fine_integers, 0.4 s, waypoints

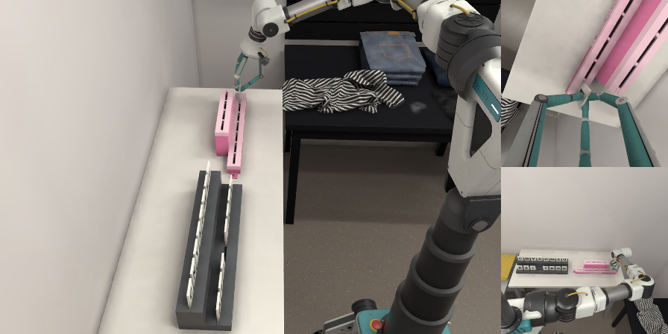R 503 -683 76, 29 -3 -96, 95 -10 29, 0, tips 0 -8 198, 3 4 199, -4 4 199. Base. Camera 548 716 1031, -4 -72 -69, -100 6 0
50323,-68331,7646,21581,19442,2882,0,0,-754,19770,343,416,19877,-351,414,19879,0,0,0

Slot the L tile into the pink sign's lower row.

50465,-68329,7615,21574,19436,2902,0,0,-899,19705,495,280,19625,-507,277,19629,10,3,0
